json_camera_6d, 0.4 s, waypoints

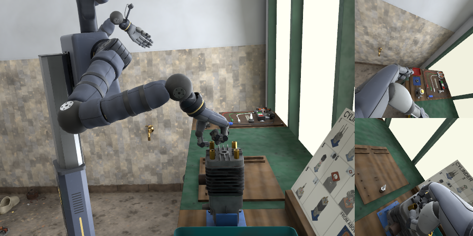R 105 87 933, 6 96 26, 91 -16 37, 9, tips 18 30 106, 18 64 108, 6 43 74, -10 41 64, -22 39 57. L -157 -453 1814, 85 52 -4, -1 -6 -100, 96, tips 15 12 123, 21 -106 124, 4 -106 125, -13 -107 122, -28 -104 102. Base. Camera 576, -7 -96 -26
{"right": {"position": [0.105, 0.087, 0.933], "rotation": [-0.400, -0.211, 0.892, 0.914, -0.158, 0.373], "gripper": 0.009, "thumb": [0.018, 0.030, 0.106], "index": [0.018, 0.064, 0.108], "middle": [0.006, 0.043, 0.074], "ring": [-0.010, 0.041, 0.064], "little": [-0.022, 0.039, 0.057]}, "left": {"position": [-0.157, -0.453, 1.814], "rotation": [0.519, -0.854, 0.047, -0.011, -0.062, -0.998], "gripper": 0.096, "thumb": [0.015, 0.012, 0.123], "index": [0.021, -0.106, 0.124], "middle": [0.004, -0.106, 0.125], "ring": [-0.013, -0.107, 0.122], "little": [-0.028, -0.104, 0.102]}, "base": [0.000, 0.000, 0.000]}

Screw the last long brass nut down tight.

{"right": {"position": [0.107, 0.086, 0.937], "rotation": [-0.962, -0.008, 0.273, 0.265, -0.268, 0.926], "gripper": 0.009, "thumb": [0.018, 0.030, 0.106], "index": [0.018, 0.064, 0.107], "middle": [0.006, 0.044, 0.073], "ring": [-0.010, 0.041, 0.066], "little": [-0.021, 0.039, 0.060]}, "left": {"position": [-0.156, -0.453, 1.814], "rotation": [0.519, -0.853, 0.047, -0.011, -0.061, -0.998], "gripper": 0.096, "thumb": [0.015, 0.012, 0.123], "index": [0.021, -0.106, 0.124], "middle": [0.004, -0.106, 0.125], "ring": [-0.013, -0.107, 0.122], "little": [-0.028, -0.104, 0.102]}, "base": [0.000, 0.000, 0.000]}
